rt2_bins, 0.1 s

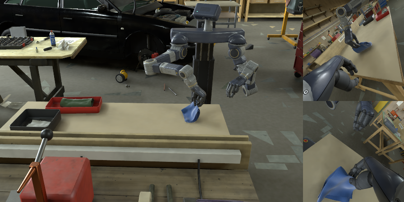R 498 -98 915, -1 -16 -99, 5 99 -16, 0, tips 13 36 125, 24 50 125, 5 53 127, -10 43 56, -22 41 51. L 404 128 938, 17 -21 -96, -60 76 -27, 14, tips 15 -32 124, 24 -61 125, 6 -61 125, -10 -40 66, -22 -39 60. Base. Camera 2217 -292 1744, -90 -5 -43, -5 100 -1

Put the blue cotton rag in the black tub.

0 128 124 135 129 129 126 255 128 128 128 128 128 128 128 128 128 128 128 128 128 128 128 128 128 128 128 128 128 217 128 128 128 128 128 128 128 128 128 128 128 128 128 128 128 128 128 128
